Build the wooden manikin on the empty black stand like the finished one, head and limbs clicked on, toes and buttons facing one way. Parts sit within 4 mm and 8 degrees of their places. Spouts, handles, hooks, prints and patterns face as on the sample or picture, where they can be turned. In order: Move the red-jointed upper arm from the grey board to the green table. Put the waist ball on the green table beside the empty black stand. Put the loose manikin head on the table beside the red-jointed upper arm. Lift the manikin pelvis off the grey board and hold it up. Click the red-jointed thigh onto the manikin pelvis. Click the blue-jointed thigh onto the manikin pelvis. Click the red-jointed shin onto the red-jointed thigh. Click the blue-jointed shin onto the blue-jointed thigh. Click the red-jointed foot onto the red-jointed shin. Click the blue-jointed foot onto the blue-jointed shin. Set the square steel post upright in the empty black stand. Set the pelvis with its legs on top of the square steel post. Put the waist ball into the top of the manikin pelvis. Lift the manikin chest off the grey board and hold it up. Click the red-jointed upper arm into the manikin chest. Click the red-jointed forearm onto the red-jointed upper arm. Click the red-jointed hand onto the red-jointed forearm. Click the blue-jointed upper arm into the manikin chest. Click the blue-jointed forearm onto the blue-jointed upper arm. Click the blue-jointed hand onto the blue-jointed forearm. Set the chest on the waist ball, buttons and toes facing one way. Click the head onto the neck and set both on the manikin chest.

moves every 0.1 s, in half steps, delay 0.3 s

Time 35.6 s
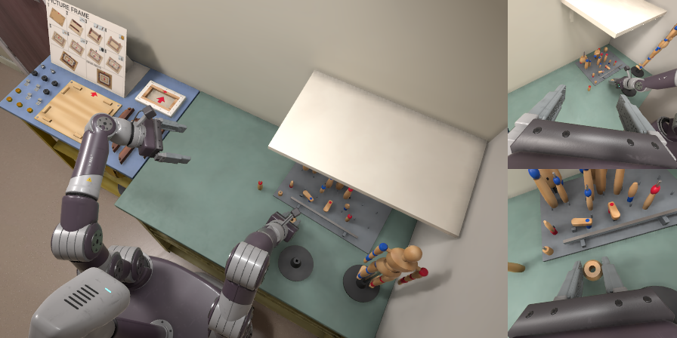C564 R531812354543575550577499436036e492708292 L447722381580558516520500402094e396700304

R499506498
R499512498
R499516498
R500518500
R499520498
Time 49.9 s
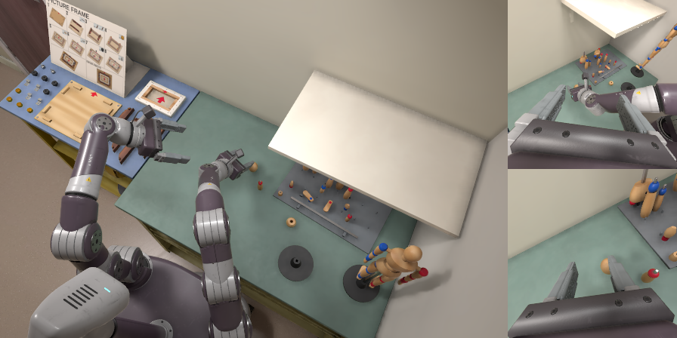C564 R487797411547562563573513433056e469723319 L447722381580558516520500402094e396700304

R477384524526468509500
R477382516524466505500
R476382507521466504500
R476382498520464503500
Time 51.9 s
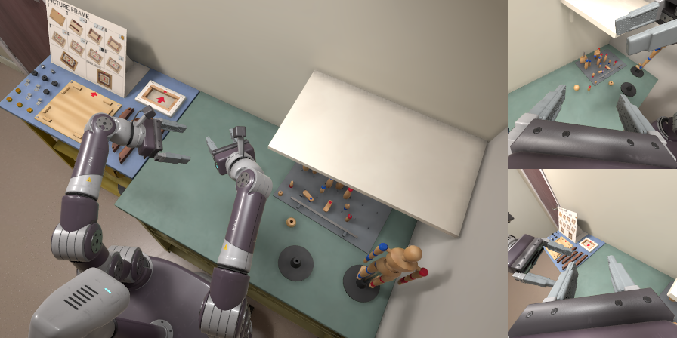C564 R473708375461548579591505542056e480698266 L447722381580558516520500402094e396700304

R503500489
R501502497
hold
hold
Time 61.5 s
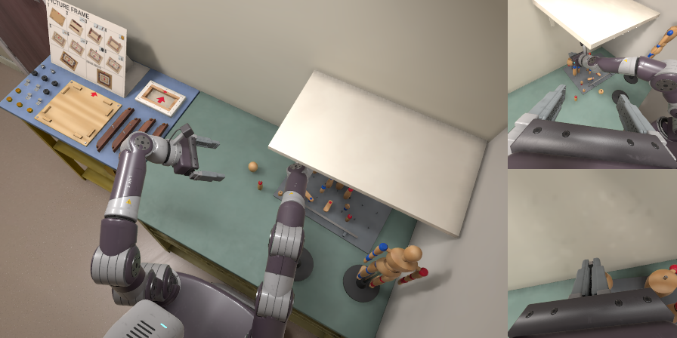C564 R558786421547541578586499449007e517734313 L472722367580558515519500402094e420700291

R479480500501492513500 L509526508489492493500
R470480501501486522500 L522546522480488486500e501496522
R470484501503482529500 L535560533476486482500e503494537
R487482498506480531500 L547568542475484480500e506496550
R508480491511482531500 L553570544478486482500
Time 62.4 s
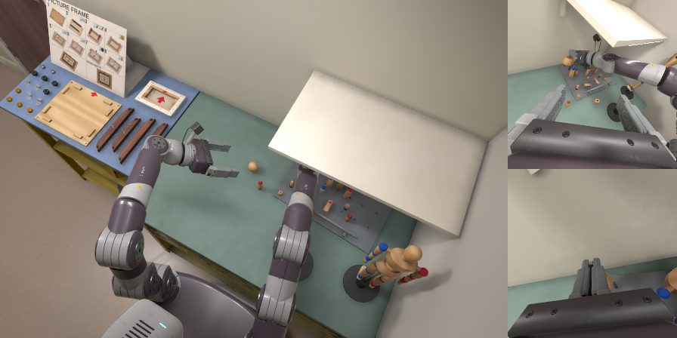C564 R553782421523547585590524462007e521730309 L482738377587548515529476407094e421700301

R606486448511508491500 L576578528490494503500
R603492443508512486500 L576578523494496506500
R597500435503514485500 L578574515497498506500
R595508429498518480500 L581572509499500510500
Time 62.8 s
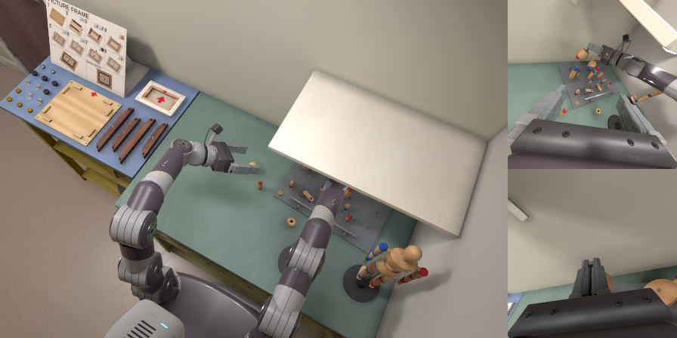C564 R571776414518537591589534469007e530736301 L496754386587546516535464414094e426703315

R589520421490518478500 L587568503502504511500
R578530416484518477500 L591564498504508511500
R554536421479516480500 L595558494507510512500
R531538429477512483500 L597552488511512512460
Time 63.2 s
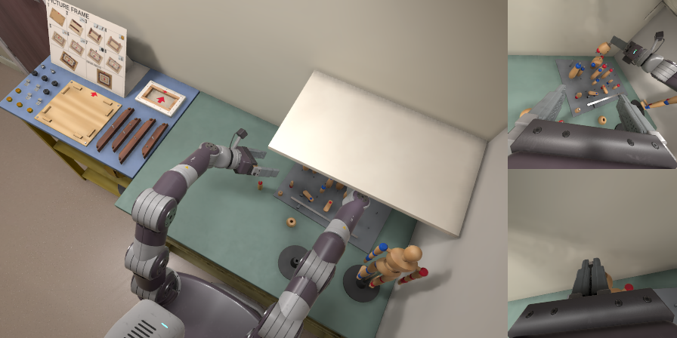C564 R592776401530531590589525461007e536740294 L512770390584552515538462416094e436709326

R511532450480506489500 L599540484518516511460
R500522468486504492500 L604530484520518511460
R496512484491502496500 L609518486524520509474
L610504487527520507500
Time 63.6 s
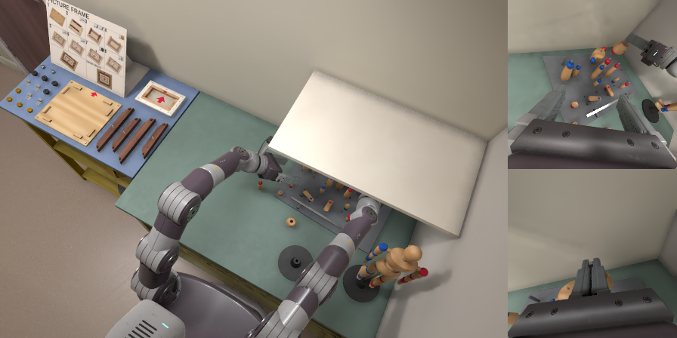C564 R605783385544537582586507450007e536741287 L532783389580559511535469412094e449717333

L599498492529518506500
L587496499526514506500
L560500505517508502500
L537506504509504499500
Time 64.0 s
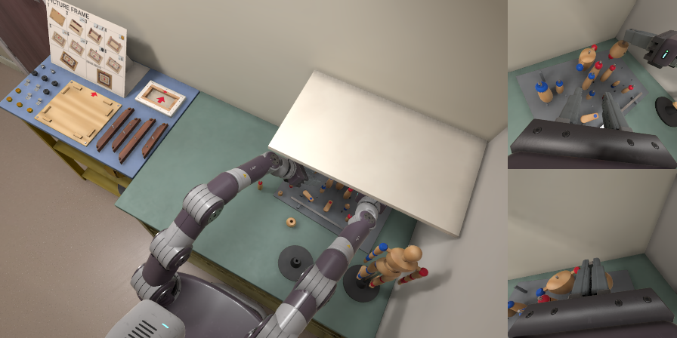C564 R605786381547541578586500449007e535740285 L554789386577563510524486404039e463727336

L516506500
hold
hold
hold
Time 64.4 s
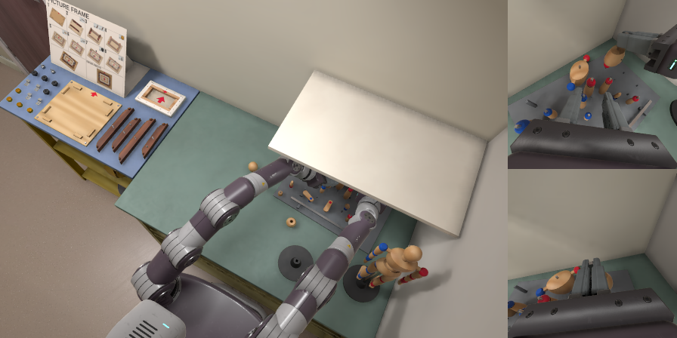C564 R605787381547541578586500449007e535740285 L568790387575565513517499402039e472735337

hold
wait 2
R496496500 L497496502
R494496501 L495496503
hold
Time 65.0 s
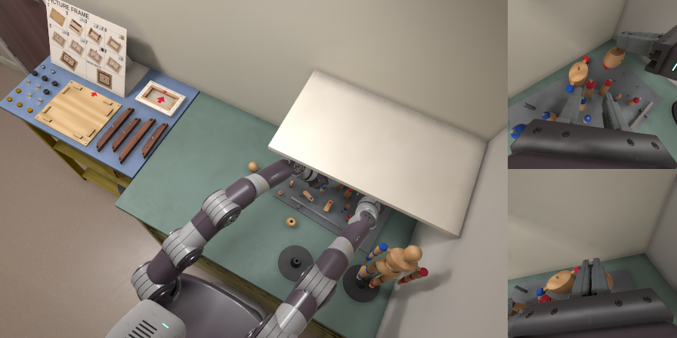C564 R605787381547541578586500449007e535740285 L569790387576564513517499401039e473736337

hold
hold
L511504503
L526512508
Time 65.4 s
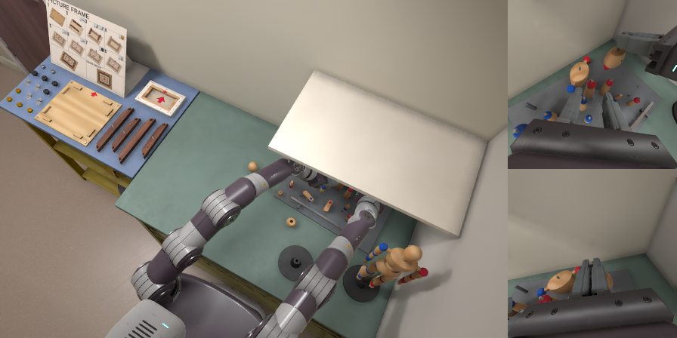C564 R605787381547541578586500449007e535740286 L568790387576564513517499401039e472736337

L534520511
L536520511502498499500
L533520509
L528518505
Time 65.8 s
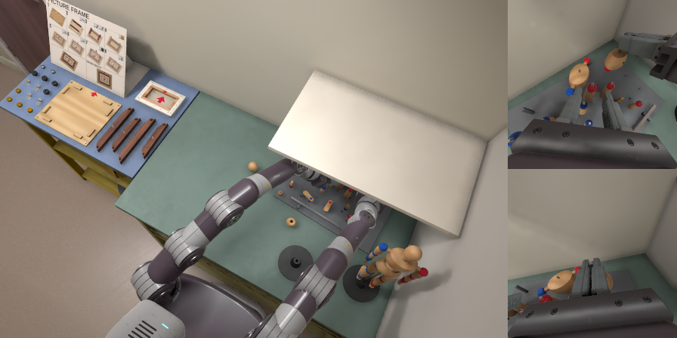C564 R605786381547541578586500449007e535740286 L572792388576564513517499401039e474740338

R496498498 L520516502
L513510502
hold
L500498500
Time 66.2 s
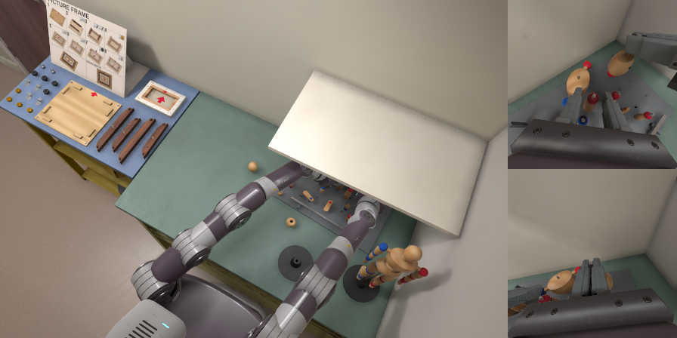C564 R605787381547541578586500449007e535740286 L579796390575564514518500402039e480752340

L497496499
hold
L496498498500500500461
hold
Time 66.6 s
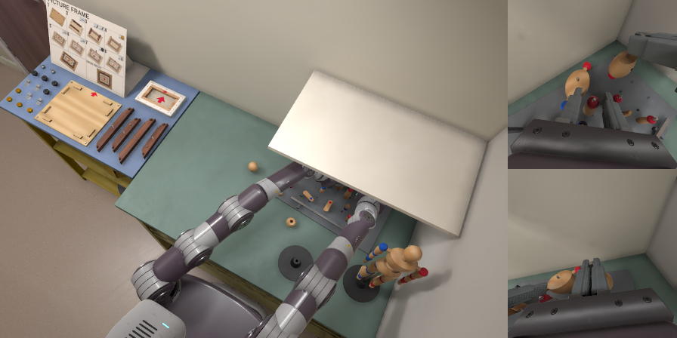C564 R605787381547541578586500449007e535740285 L580798390576564514518500402039e481756340

hold
hold
L496496500
L496484500
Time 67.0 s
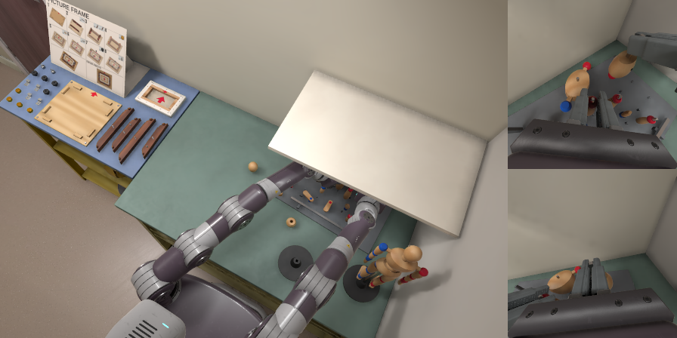C564 R605787381547541578586500449007e535740285 L581798390576564514518500402020e482757340

L495472499
L496462498
L496458498e501498502
L496464498e501500502
L495472499e501502502
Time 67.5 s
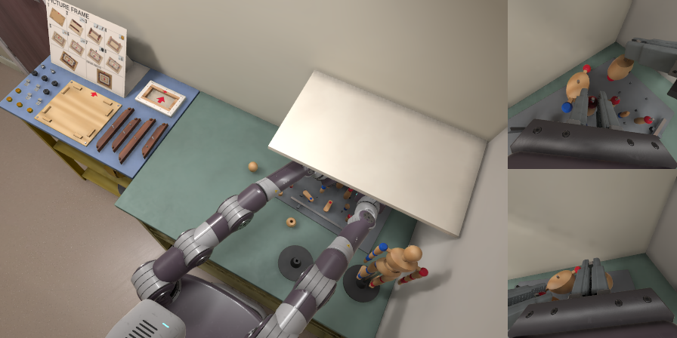C564 R605787381547541578586500449007e535740285 L580794391576564514518500402020e481756341

L495488499
hold
hold
hold
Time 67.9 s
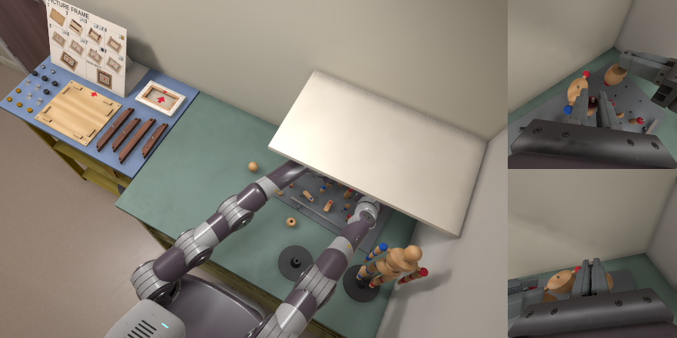C564 R605787381547541578586500449007e535740285 L580788390576564514518500402020e482756341

hold
hold
L495498496
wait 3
R493486504506500506500 L489490488496504500500
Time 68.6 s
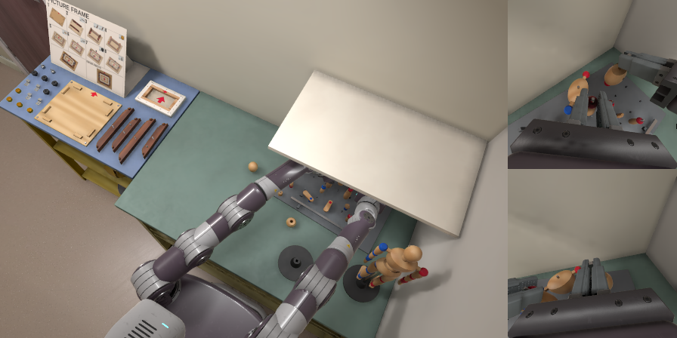C564 R605787381547541578586500449007e535740285 L580788390576564513518500402020e481756341

R488474507511502512500 L479482475489508502500
R480460509518504520500 L464480461479514503500
R473458509520504527500 L451486450470520501500
R469458511521502532500e496472498 L441490449467522498500
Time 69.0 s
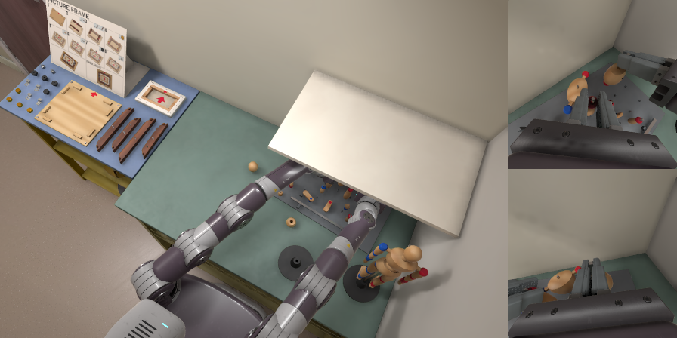C564 R604786381546541579586502449007e535739286 L580787390576564512517499401020e481754340

R467462507520502535500 L434492450465520495500
R465466504518502536500 L428490451465518490500
R463470500515500535500 L425484453465516488500
R460476498514500536500 L422476457466514485500
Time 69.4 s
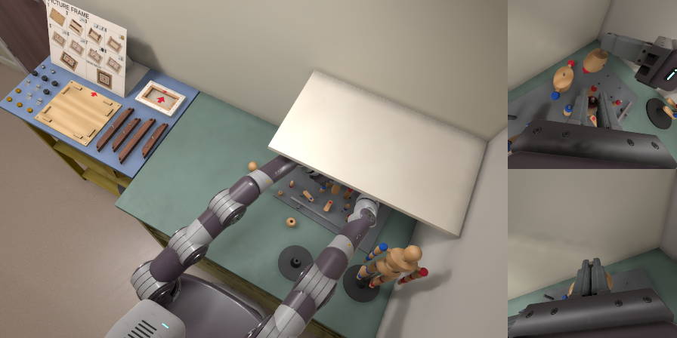C564 R599778384540538583581528448007e533733284 L570785380576564489504478402020e473741341

R460478498512500537500 L425470462466510480500
R459480496510500538500 L424462468468504477500
R458484492509500539500 L425456474471500473500
R456486488507500540500 L426450480472496472500
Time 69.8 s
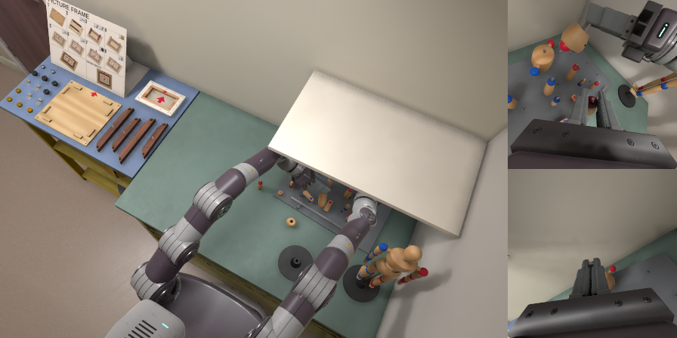C564 R593773384533538587571550451007e532727283 L557782372579553470493459409020e465733342

R456488488504500539500 L429446485476492470500
R454490487504500539500 L431444491480488470500
R453490486502500540500 L428444495482484469500
R451490482502500540500 L428442500485480470500
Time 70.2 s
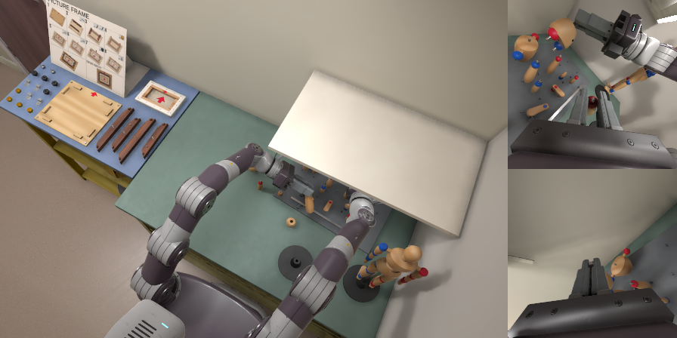C564 R585769383522540589554571455007e530721281 L542774367587531461484443419020e455725341

R451492480500500539500 L429442501488478470500
R450494478500500539500 L430442503491476473500
R449496476497500539500 L429442504492472474500
R449496476495500540500 L427442505493470476500
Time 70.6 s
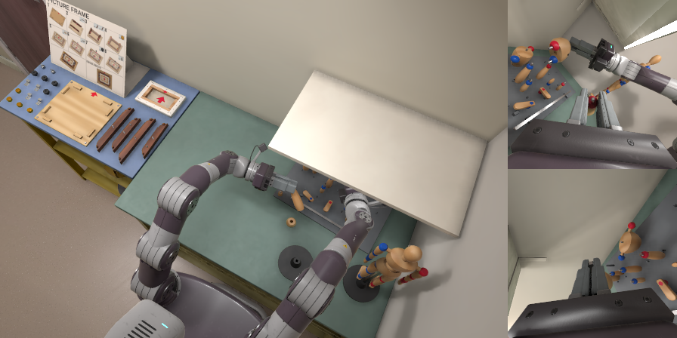C564 R575768380511543590531584456007e528716278 L528763366595507470480437425020e445717337

R447496475495500540500 L427440505496468477500
R445498472493500541500 L426436503500468479500
R446498471492498539500 L429432501499468482500
R445498469492498539500 L445428497500472488500
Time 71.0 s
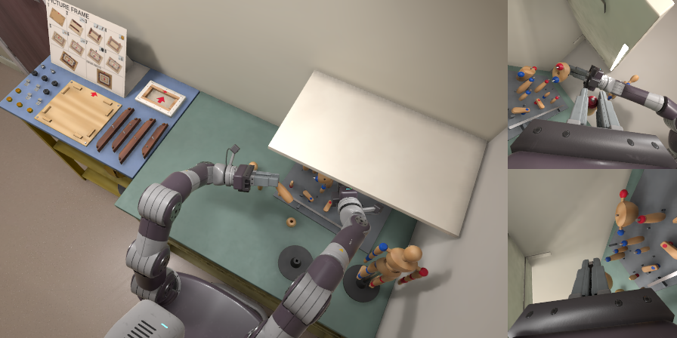C564 R565767376499546589506589454007e525712275 L513751367599488489484436425020e435711329

R444500467490500538500 L464430493500476493500
R444500467488500539500 L488448495501484497500
R443500468488500539500 L503470498500492500500
R441500469487498537500 L507488500
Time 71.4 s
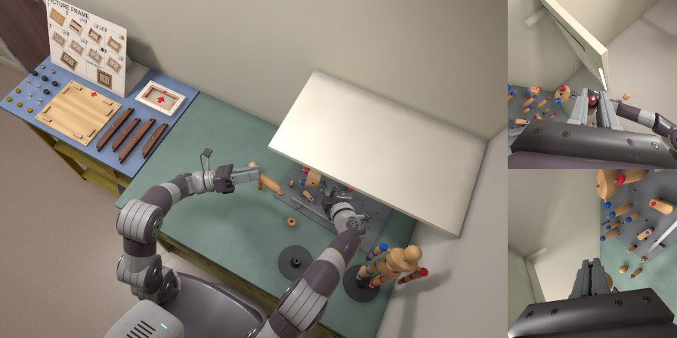C564 R553767370486548587480584450007e522709271 L499738368596476511493437423020e427704315

R440500468486498536500
R442500471487496533500
R449500476486494529500
R465502490490494519500
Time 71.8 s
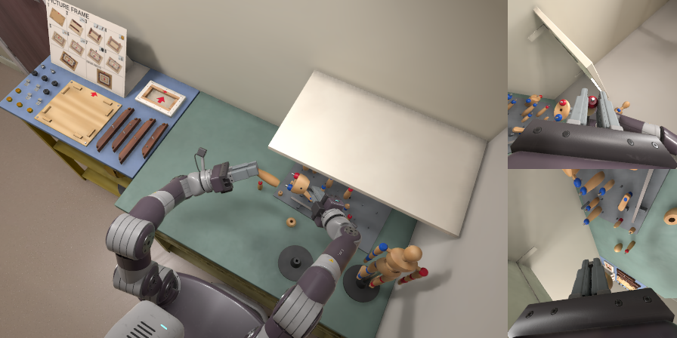C564 R542767363473549583458571444007e519706267 L498731368595476518499437422020e425702307

R479502500493494508500 L501498497
R490500503
hold
hold
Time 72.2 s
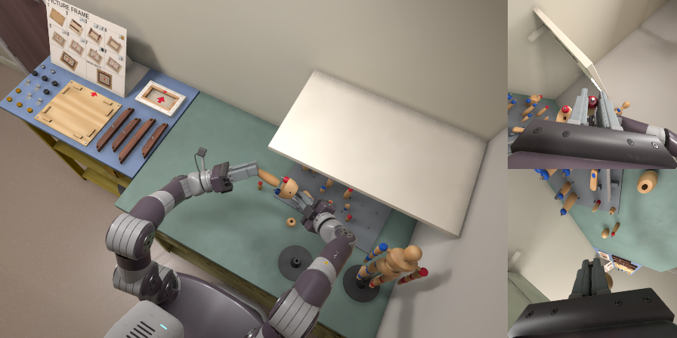C564 R531768359460550577447556436007e517705267 L498731368595476518499437422020e425702307

R499498498501500502500
hold
hold
hold
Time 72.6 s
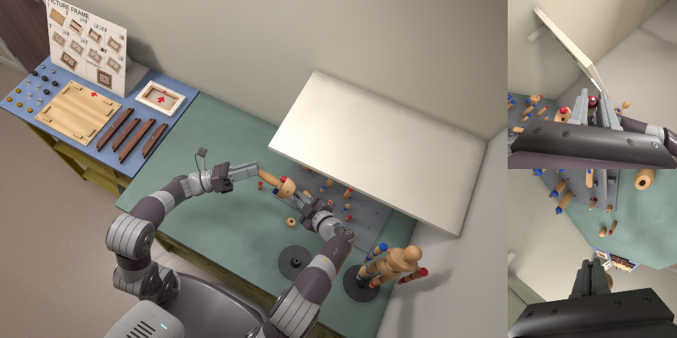C564 R531768359459551576448555435007e517705267 L498731367595476518499437422020e425702307

hold
hold
R501498497 L502498499
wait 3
L496512514
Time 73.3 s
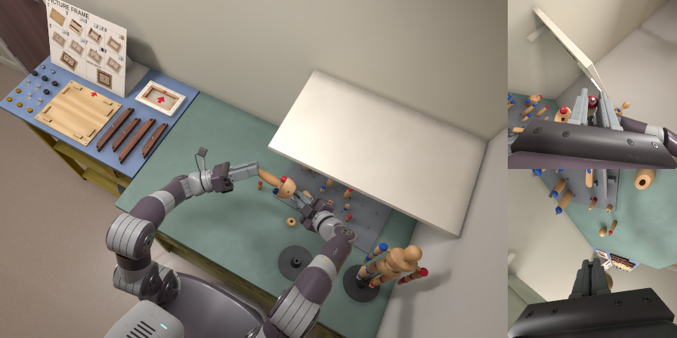C564 R531768359459551576447555435007e518705267 L499731368595475518499437422020e425702307

L496526530
L496536541
L496540546502498499500
L495534540
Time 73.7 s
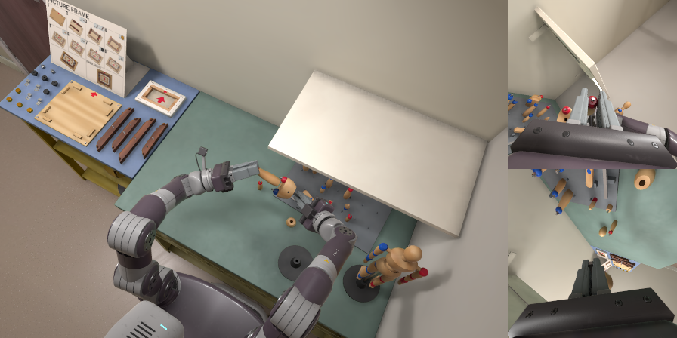C564 R531768359459550576447555435007e518705267 L498733369595476518499437422020e425702309

L497524527500498500500
L502514511
L509508499
L514506492
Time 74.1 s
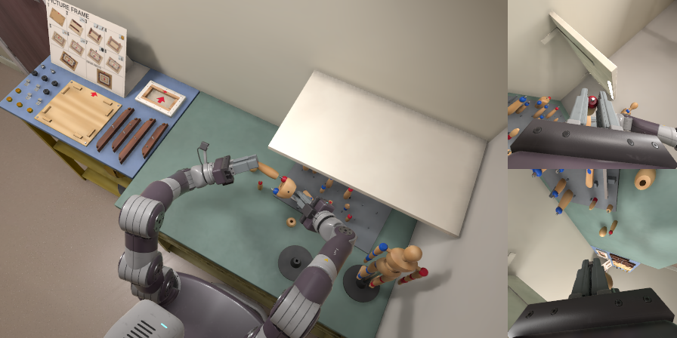C564 R531768360459551576447555435007e518705267 L498740379595475518499438422020e428706320

L516506491
L514504492
L510502494
hold
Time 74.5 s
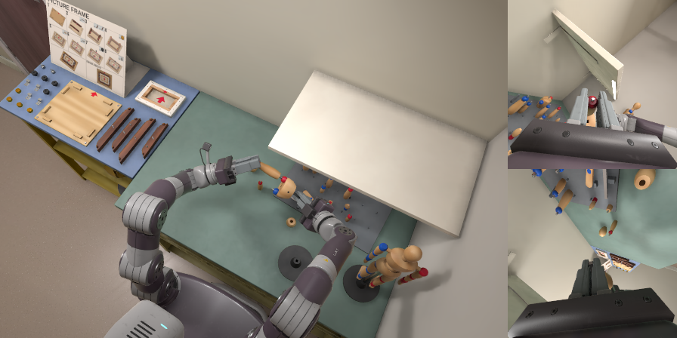C564 R531768359459551576447555435007e518705267 L500743379595475519500438422020e430707323

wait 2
R496496500502498499500 L503500498501500502500
R492496502502496499500 L510500497
R486494503503494501500 L513502495501502502500
R484494504504492500500 L517502493
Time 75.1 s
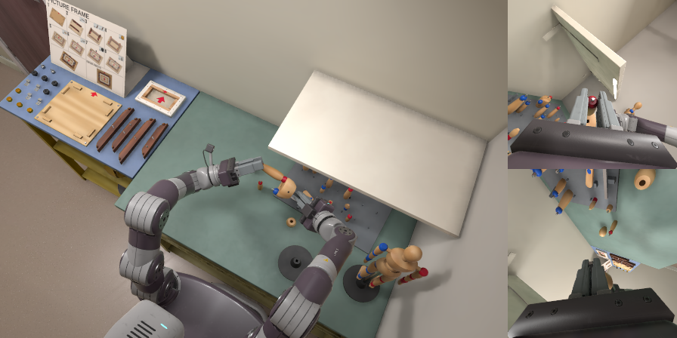C564 R531768359459551576447555435007e518705267 L502743378595476519500438422020e431708323

R482492505 L517504493
R484492504503492498500 L515502494499502503500
hold
hold
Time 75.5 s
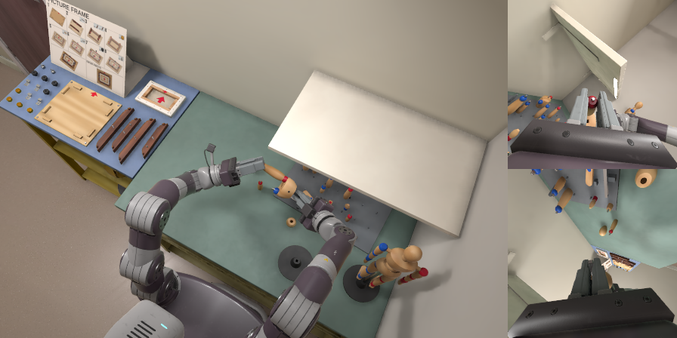C564 R530768360458550576447555435008e518706267 L503743378595476519500438421020e431708323

hold
hold
R493496500502496499500 L504502495
R495496499 L502500496
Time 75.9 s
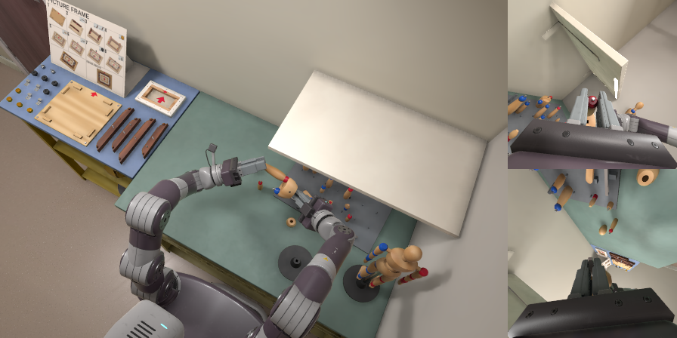C564 R529767360457549576448555435009e518706268 L504743378595477519500438422020e431708323

R496496498500498500500 L499498498500500500500
R501496497500500500500 L496496500
L496496500
R502500496501500497500 L496496500
L496496500
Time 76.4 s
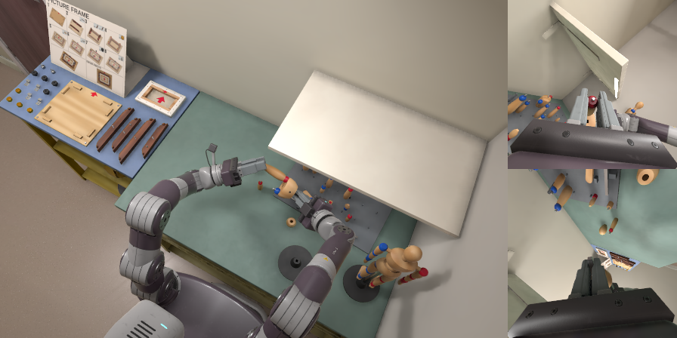C564 R530767361458549576447555435007e518706267 L504743378595477519500438422020e431708323

hold
R501500495
hold
L496494500502498499519
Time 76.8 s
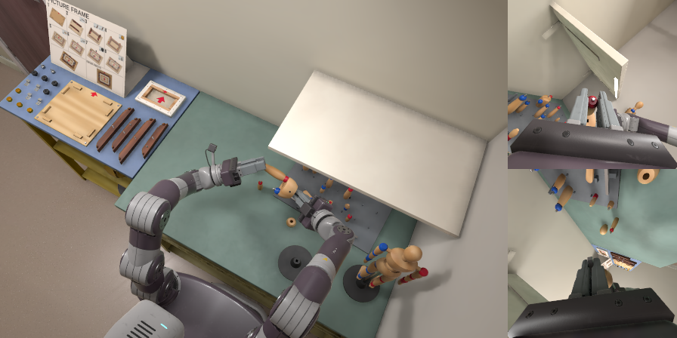C564 R530767361458549577447555436007e517706267 L504743378596477518500438422020e431708323

hold
L496496500
hold
L495500499
R499498498501500502500 L478504494
R498494497 L459508484
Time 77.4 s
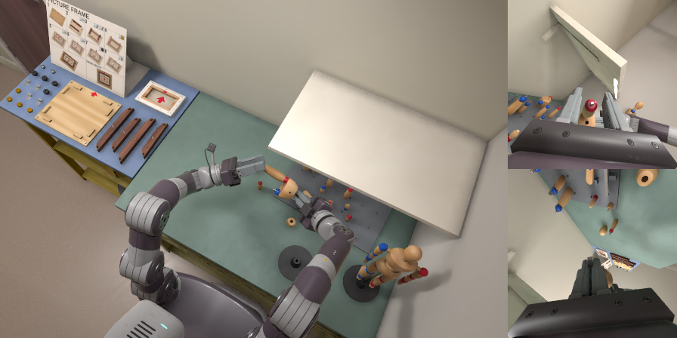C564 R530767360458550576447555435007e517705267 L503743378595476519500438421039e431708323

R491478489504496502500 L446508457
R484456479508492502500 L448510433504498502500
R473424474515486503500 L485520426508500514500
R464398474520480502500 L533532437512506525500
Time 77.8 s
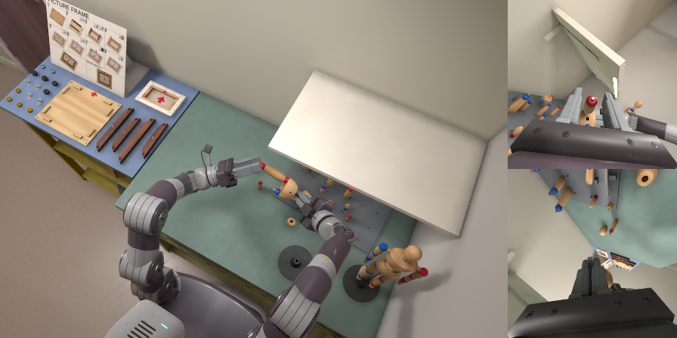C564 R530767360458549576447555435007e517705266 L498745376595476519501438421039e428707321

R461390476522476501500 L565542465511512531500
R458388476523474503500 L576548488508514534500
R455388473522472501500 L578552504507516535500
R452390468522470499500 L575552510506516538500
